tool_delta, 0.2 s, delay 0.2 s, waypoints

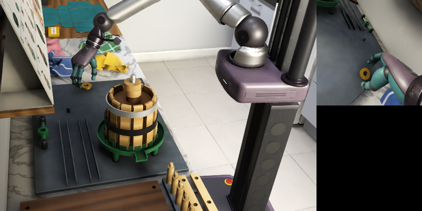R -232 744 1299, 0 100 1, -61 1 -80, 62, tips 15 8 125, 24 86 125, 6 86 126, -10 40 66, -22 39 60. Base. Camera 791, 4 54 84, 100 -7 0

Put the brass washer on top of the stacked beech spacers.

R500500507500500500492t500504500i500495500m500495500r500500500l501499499 B500500500
